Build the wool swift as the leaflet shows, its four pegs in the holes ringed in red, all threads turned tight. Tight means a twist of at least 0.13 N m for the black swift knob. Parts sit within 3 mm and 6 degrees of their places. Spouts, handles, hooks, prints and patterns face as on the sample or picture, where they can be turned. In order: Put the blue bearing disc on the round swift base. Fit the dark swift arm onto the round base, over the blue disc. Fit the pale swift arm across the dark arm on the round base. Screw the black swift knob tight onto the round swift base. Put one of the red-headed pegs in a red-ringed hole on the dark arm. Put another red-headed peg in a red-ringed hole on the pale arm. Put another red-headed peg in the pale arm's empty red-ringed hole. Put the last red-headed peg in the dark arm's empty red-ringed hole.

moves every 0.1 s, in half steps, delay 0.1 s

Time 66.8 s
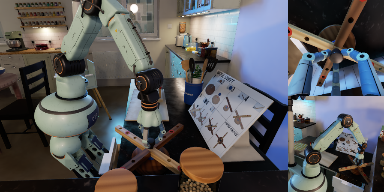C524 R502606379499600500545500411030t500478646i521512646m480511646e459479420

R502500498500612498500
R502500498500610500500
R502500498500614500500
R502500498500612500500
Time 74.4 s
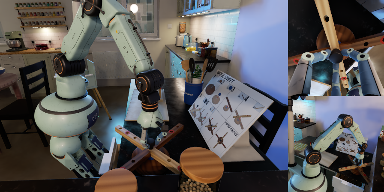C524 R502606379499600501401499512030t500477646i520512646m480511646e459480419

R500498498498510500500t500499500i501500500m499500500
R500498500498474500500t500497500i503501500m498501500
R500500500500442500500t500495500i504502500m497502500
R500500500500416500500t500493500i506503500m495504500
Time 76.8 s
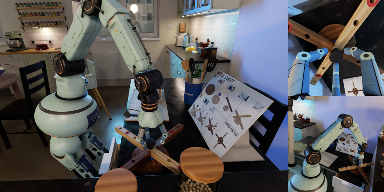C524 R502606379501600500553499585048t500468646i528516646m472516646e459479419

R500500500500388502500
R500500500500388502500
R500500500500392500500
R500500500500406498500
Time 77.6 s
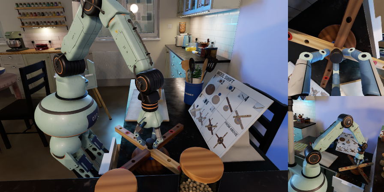C524 R502606379500600500443500582033t500476647i522513647m479513647e459479419

Rt500504498i493496496m506496497
Rt500510494i485491491m514492492
Rt500513493i482489489m517490490
R500500500500504500500i483490491m516491491
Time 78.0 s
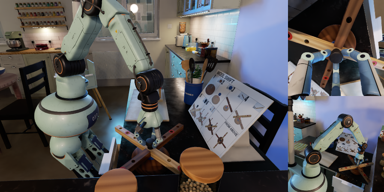C524 R502606379500600500443500582031t500477645i521512646m480512646e459479419

R500498500500528500500t500512495
R500498500500556500500
R500498500500584500500m515491492
R500498500502602500500t500513494i482490490m517490491
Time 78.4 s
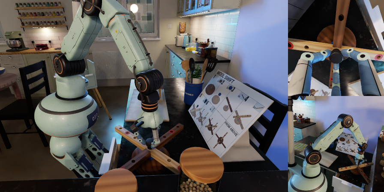C524 R502606379500600500478500597031t500477645i521511646m480512645e459479419

R500498500502610500500t500515493i479489489m519489490
R500498500500612500500t500517492i477487487m522488488
R500498500500614500500t500518492i476487486m523487487
R502498500500612500500
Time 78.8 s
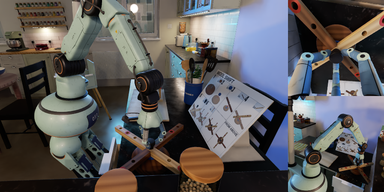C524 R502606379500600500557500582030t500477645i521511646m480512645e459479419

R502498500500612500500t500518491m522487487
R500498500500614498500
R500498500500612498500
R502498500502612500500
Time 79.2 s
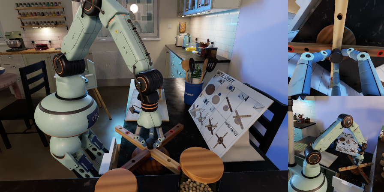C524 R502606379500600500599500513030t500477645i521511646m480512645e459479420

R502498500502610500500
R502498498500610498500
R502498498500612498500
R502498498500614500500
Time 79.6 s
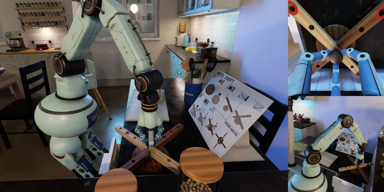C524 R502606379500600500576500435030t500477645i521511646m480511645e459479419

R502498498500612500500
R502498498500612500500
R500498498500612498500
R500498498500612498500
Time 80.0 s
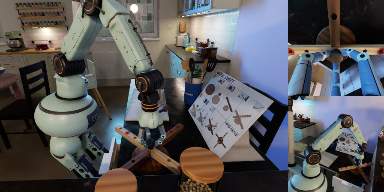C524 R502606379500600500503500400030t500477645i520511646m480511645e459480419

R502498498500610500500
R502498498500612500500
R500498498500614500500
R500498498500612500500
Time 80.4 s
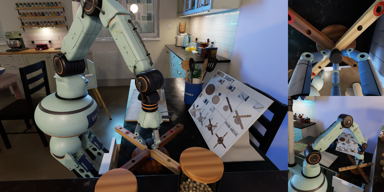C524 R502606379500600500428500431030t500477645i520511646m480511645e459480419

R500498498500612500500
R500498498500610500500
R500498498500594500500
R500498498500574500500t500514494i482490491m518490491
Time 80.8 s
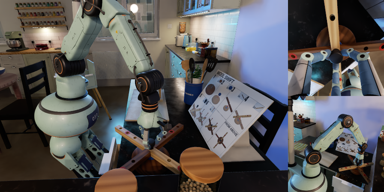C524 R502607379500600501400500502030t500477645i520511646m480511645e459480419

R500498500500540500500t500505498i494496497m506496497
R500498500500508500500t500499500i501500500m499500500
R500500500498474500500t500497500i503501500m498501500
R500500500498444500500t500495500i504502500m496502500
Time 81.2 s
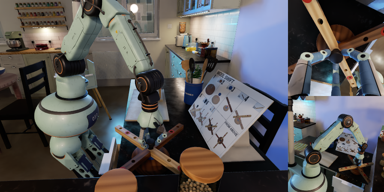C524 R502606379500600500401500511035t500475646i522513646m477512646e459480419

R500500500500418500500t500493500i506503500m495504500
R500500500500400500500t500495501
R500500500500394500500t500497501
R500500500500392500500
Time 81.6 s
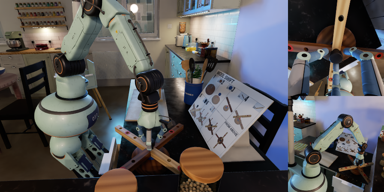C524 R502606379500600500416500445047t500468646i527515646m473516646e459479419

R500500500500390500500
R500500500500390500500i500501501m500500501
R500500500498388500500
R500500500498390500500
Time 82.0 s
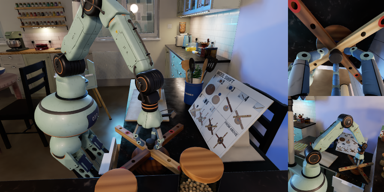C524 R502606379500600500483500401048t500468647i528516647m472516647e459479419

R500500500500390500500
R500500500500392502500
R500500500500392500500
R500500500500390500500
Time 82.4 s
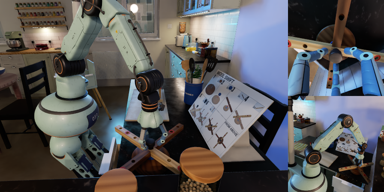C524 R502606379500600500560500420048t500468647i528516647m472516647e459479419

R500500500500392500500
R500500500498392500500
R500500500498390500500
R500500500500388500500
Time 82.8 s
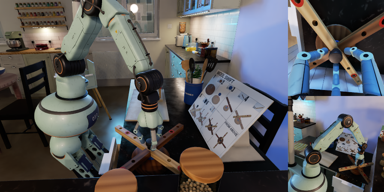C524 R502606379501600500599499489048t500468647i528516647m472516647e459479419

R500500500500390502500
R500500500498394502500
R500500500500410500500
R500500500500430500500t500506500i494496500m506497500
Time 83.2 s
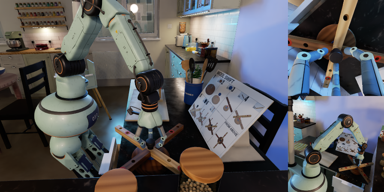C524 R502606379500600500580500561048t500468647i528516647m472516647e459479419

R500500498500460500500t500512500i489493500m511494500
R500500500t500512500i489493500m511494500
Rt500503499i495497498m505497498
Rt500509495i486492492m512493493
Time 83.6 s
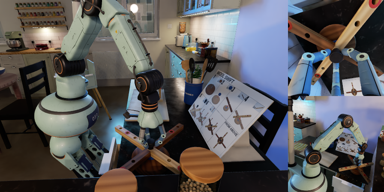C524 R502606379500600500567500574033t500476648i522513648m479512648e459479419

Rt500517491i478487486m521488487
Rt500514493i481489489m518490490
R500498500500506500500t500511495i484491492m515492492
R500498500500528500500t500508497i488493494m511494495
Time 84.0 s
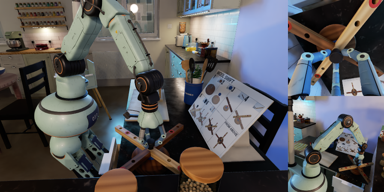C524 R502607379500600500569500573031t500476646i521512646m480511646e459480419

R500498500500556500500t500506498i491494496m508496496
R500498500500582500500t500505498i493495496m506497497
R500498500500602500500t500504498i493496497m505497497
R500498500500610500500i493496497m505497498
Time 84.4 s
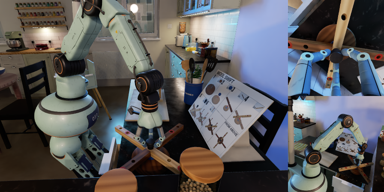C524 R502607379500600500599500514032t500475646i522512646m480511646e459480419

R500498500500610498500
R500498500500612498500t500504499i494496498m505498499
R500498500502614500500i495497498m504499499
R500500500502614500500t500504499
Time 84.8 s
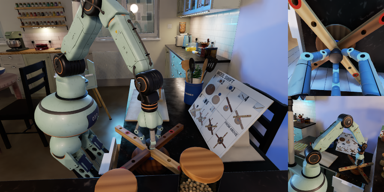C524 R502606379500600500583500444033t500475646i522512647m479512647e459480419

R500500500500612500500
R502498500500612500500i496498498
R502500500500612500500m503499498
R502500500500610498500
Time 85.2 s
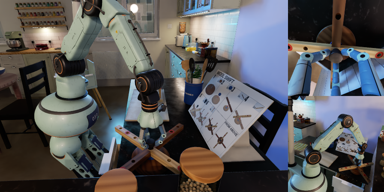C524 R502607379499600500514500401033t500475646i521512646m479512646e459480419

R502498500500612498500
R500498500500612500500
R500500498500612500500
R502500498500612500500
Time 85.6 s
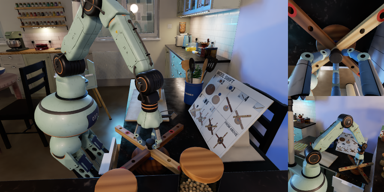C524 R502607379500600500437500422033t500475646i521512646m479512646e459480419

R502498498500610500500
R500498498500592500500
R500498498500572500500
R500498500500542500500
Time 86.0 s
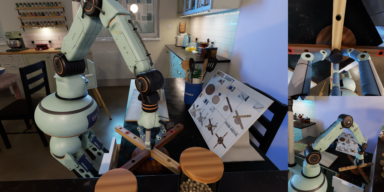C524 R502607379499600500402499481033t500475646i521513646m478512646e459480419

hold
hold
Rt500502499i498497499m503498499
R500500498500500500500t500504498i495495498m506496498
R500500498500506500500t500512495i486490493m515491493
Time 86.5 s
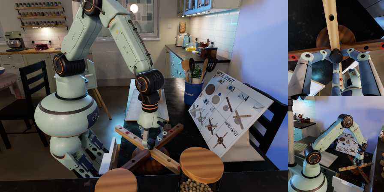C524 R502607379499600500401499487033t500476646i521512646m479512646e459480419

R500502498500514500500t500520491i476485486m525486486
R500506498500524500500t500527485i468480477m533481477
R500508498500532500500t500529483i465479474m536480474
R500508498500536500500t500530482i464478472m537479472
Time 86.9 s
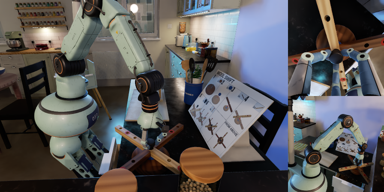C524 R502607379500600500400500503030t500478645i520512645m480512645e460480419

R500510500500540500500
R500510500500538500500t500529483
R500510500500534500500
R500510498500522500500
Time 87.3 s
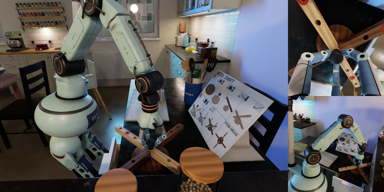C524 R502607379500600500405500530029t500478645i520512645m480512645e460480419

hold
hold
R500502500t500522488i471483481m529482481
R500496500t500508497i489493496m511493496
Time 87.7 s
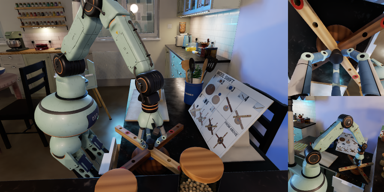C524 R502607379500600500406500534030t500478645i520512645m480512645e460480419

Rt500499500i501500500m499501500
R500498500500494500500t500497500i502501500m498502500
R500498500500472500500t500496500i504502500m497502500
R500498500500448500500t500493500i506503500m494503500
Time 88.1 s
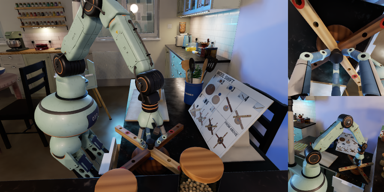C524 R502607379499600500403499525036t500474645i523513646m477514646e459480419

R500500500500422500500t500494501
R500500500500404500500
R500500500500396500500
R500500500500394500500
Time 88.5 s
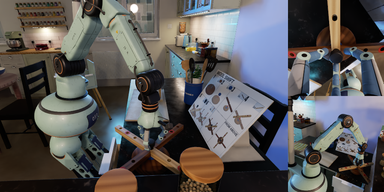C524 R502606379499600500408499460048t500468646i528516646m472516646e459480419

R498500500500396500500
R498500500500394500500
R500500500500394500500
R500500500500394500500
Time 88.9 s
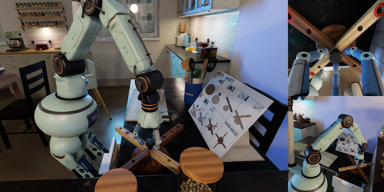C524 R502606379499600500463500407048t500468646i528516646m472516646e459480419

R500500500500394500500
R500500500500394500500
R500500500500394500500
R500500500500396500500
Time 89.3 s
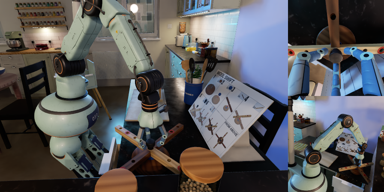C524 R502606379500600500540500408048t500468646i528516646m472516646e459480419

R500500500500396500500
R500500500500398500500
R500500500500412500500
R500500498500432500500t500505500i495498500m504497500
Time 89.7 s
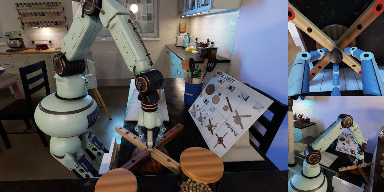C524 R502606379500600500591500458048t500468646i528516646m472516646e459480419

R500500500500462500500t500511500i490495500m510494500
Rt500511500i490494500
Rt500504500i496497500m504498500
Rt500504498i494496497m505497497
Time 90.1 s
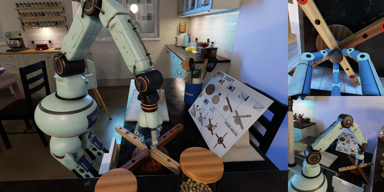C524 R502606379500600500597500474033t500476647i521513647m479512647e459479419

Rt500512493i484490490m516491491
Rt500520489i476486484m524486485
R500500500500504500500t500517492i480488488m520489489
R500500500500526500500t500512495i485491492m514492493
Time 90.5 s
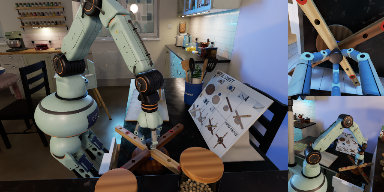C524 R502607379500600500596500471030t500477645i520512645m480511645e459480419

R500498498500550500500t500508497i489493495m511494495
R500498500500576500500t500506497i492495496m508496496
R500500500500594498500t500505498i493496497m506497498
R500500500500600498500t500504498i494497497m504498498
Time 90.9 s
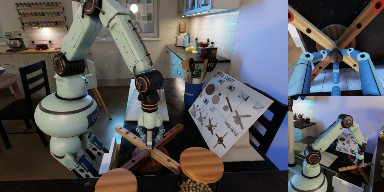C524 R502607379500600500570500429032t500476646i521512646m479512645e459480419

R500500500500604500500t500503499i496498498m503498499
R502500500500604500500m502498499
R502500500500604500500t500503499i497499499m502499499
R500500500500604500500
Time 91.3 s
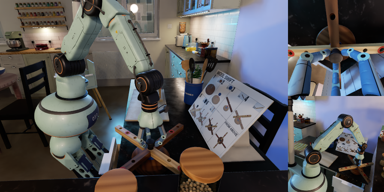C524 R502607379500600500501500400033t500475646i521512646m479512646e459480419

R500500500500602500500i498499499
R502500498500602500500t500502499i497500499m501497499
R500500498502604498500i497503500m499495500
R500500500500604498500m499493499
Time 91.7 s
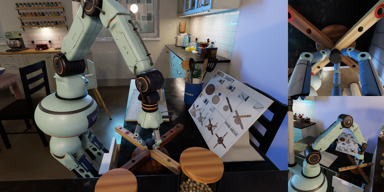C524 R502607378500600500432500427033t500475646i521511645m480515646e459480419

R500500500500602500500
R502500500500586500500t500503500m500496500
R502500500500566500500t500502500
R500500500500536500500m501496499
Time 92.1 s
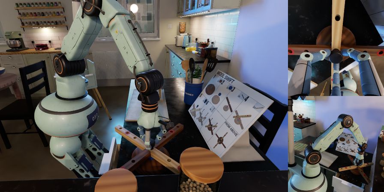C524 R502607379500600500402500481034t500476646i522512646m478514646e459480419

R500502500500514500500m501495499
Ri497501499
Rt500502499m501494499
Rt500505498i493498497m504492497
R500502500500506500500t500515494i481491491m517485490
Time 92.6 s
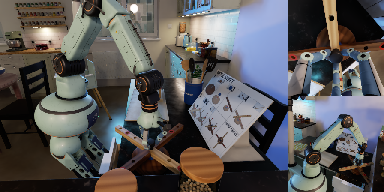C524 R502607379500600500401500487033t500476646i521512646m479513646e459480419

R500504500500514500500t500526487i469484480m530478479
R500506500500524500500t500530482i464481473m534476472
R500508498500534500500
R500510498502538500500t500529483m533476473
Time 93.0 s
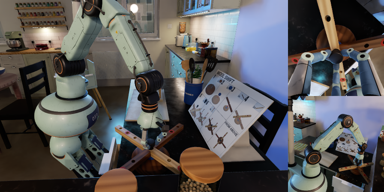C524 R502607379500600500400500503029t500478645i520511645m480513645e460480419

R500512500502540500500
R500512498500540500500i463483474m532474474
R500510498500536500500
R500510498500524500500i460487474m528471475
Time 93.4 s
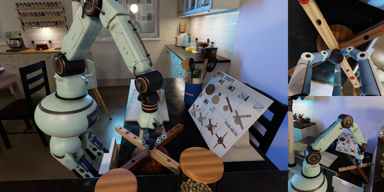C524 R502607379501600500404501529029t500478645i523508645m485515644e460480419

R498510500502510502500m526470475
R498510500i458489473
Rm525469474
Rt500522488i466488480m523476480
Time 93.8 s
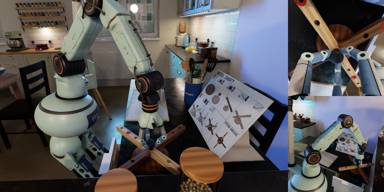C524 R502607379500600500405500532029t500478645i523507645m485516644e460480419

R498504500t500508497i487497496m508491496
R498498500t500499500i501500500m499500500
Rt500497500i502502500m497502500
Rt500496500i503503500m496502500
hold
